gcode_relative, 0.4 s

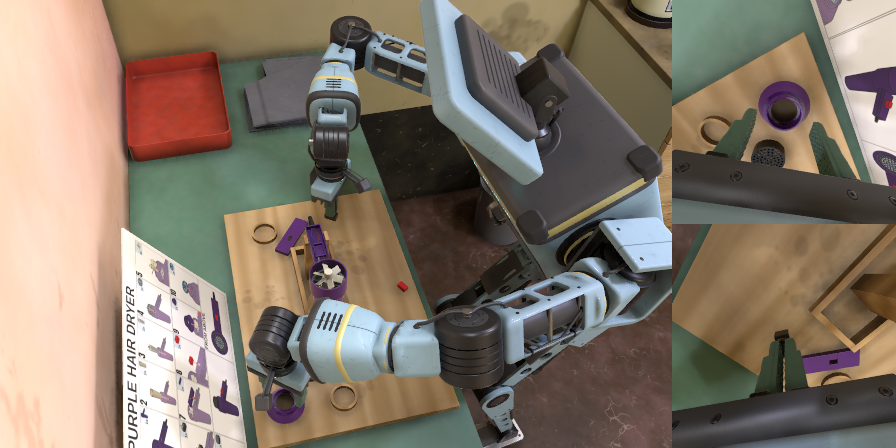R 431 -216 99, 0 -1 -100, 65 76 -1, 5. L 645 177 81, 0 0 -100, 71 -70 0, 62. Base. Camera 711 700 1183, -20 -61 -76, -95 30 0

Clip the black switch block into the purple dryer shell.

T1 G91 G1 X21.9 Y41.3 Z78.4 A-0.2 B0.1 C-16.3 S6.6
